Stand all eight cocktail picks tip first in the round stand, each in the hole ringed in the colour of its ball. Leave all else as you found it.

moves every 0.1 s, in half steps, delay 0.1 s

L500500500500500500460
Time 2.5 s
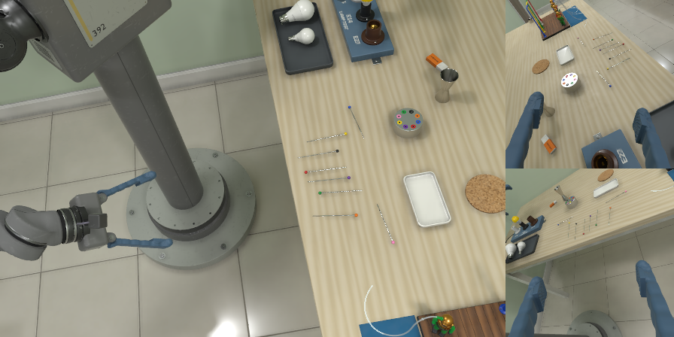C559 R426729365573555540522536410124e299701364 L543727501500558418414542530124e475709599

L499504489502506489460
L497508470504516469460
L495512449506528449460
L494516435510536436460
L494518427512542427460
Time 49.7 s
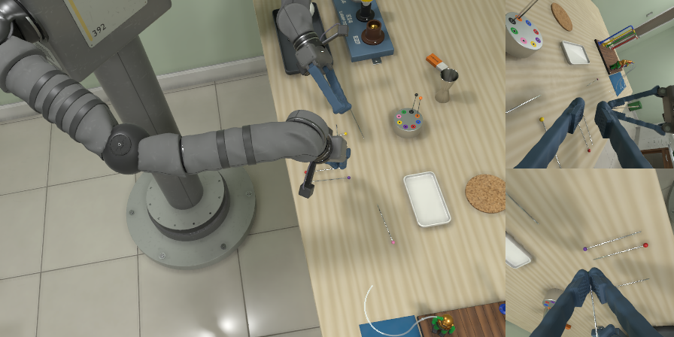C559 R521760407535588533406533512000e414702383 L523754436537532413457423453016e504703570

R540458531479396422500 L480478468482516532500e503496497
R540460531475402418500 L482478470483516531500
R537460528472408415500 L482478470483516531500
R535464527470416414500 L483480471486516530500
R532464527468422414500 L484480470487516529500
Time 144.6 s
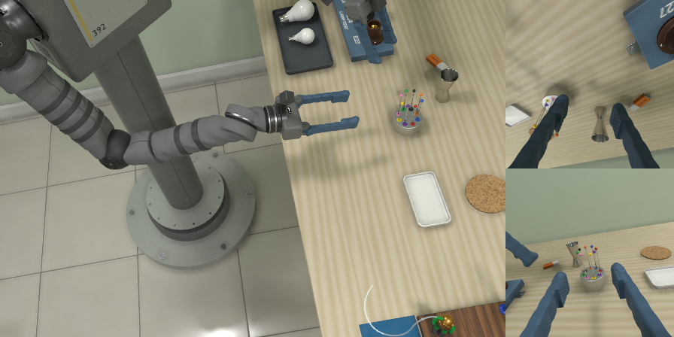C559 R528748433597517519519501402060e384759422 L551749475533591474560501580059e508674571

hold
hold
hold
hold
hold
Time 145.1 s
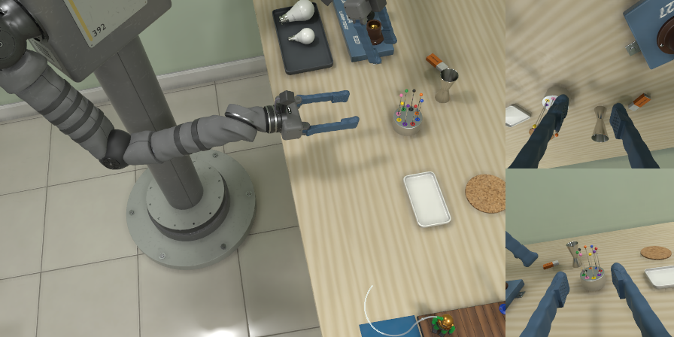C559 R528748433597517519519501402060e384759422 L551749475533591474560501580059e508674571

done
